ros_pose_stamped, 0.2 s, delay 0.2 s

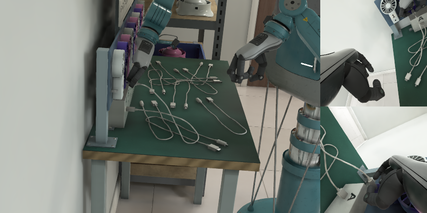R 641 -137 133, 32 -19 -93, 53 85 0, 9, tips 18 29 107, 18 64 107, 6 43 71. L 446 138 210, 0 0 -100, -100 0 0, 13, tips 18 -27 106, 17 -67 107, 6 -43 75. Base. Camera 1181 1011 605, -45 -80 -39, -88 46 6
right_pose: {position: {x: 0.6414, y: -0.1366, z: 0.1325}, orientation: {x: 0.269, y: 0.944, z: -0.051, w: 0.184}}
right_gripper: {position: 0.0089}
right_thumb: {thumb_x: 0.0177, thumb_y: 0.0294, thumb_z: 0.1067}
right_index: {index_x: 0.0177, index_y: 0.0635, index_z: 0.1074}
right_middle: {middle_x: 0.0064, middle_y: 0.0430, middle_z: 0.0714}
left_pose: {position: {x: 0.4459, y: 0.1380, z: 0.2104}, orientation: {x: 0.707, y: -0.707, z: 0.000, w: 0.000}}
left_gripper: {position: 0.0134}
left_thumb: {thumb_x: 0.0178, thumb_y: -0.0267, thumb_z: 0.1061}
left_index: {index_x: 0.0174, index_y: -0.0668, index_z: 0.1074}
left_middle: {middle_x: 0.0062, middle_y: -0.0434, middle_z: 0.0745}
base: {forward: 0.0000, left: 0.0000, turn_left: 0.000}

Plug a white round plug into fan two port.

right_pose: {position: {x: 0.6282, y: -0.1274, z: 0.1296}, orientation: {x: 0.257, y: 0.948, z: -0.048, w: 0.184}}
right_gripper: {position: 0.0083}
right_thumb: {thumb_x: 0.0180, thumb_y: 0.0298, thumb_z: 0.1058}
right_middle: {middle_x: 0.0064, middle_y: 0.0436, middle_z: 0.0736}
left_thumb: {thumb_x: 0.0174, thumb_y: -0.0271, thumb_z: 0.1061}
left_middle: {middle_x: 0.0062, middle_y: -0.0437, middle_z: 0.0743}
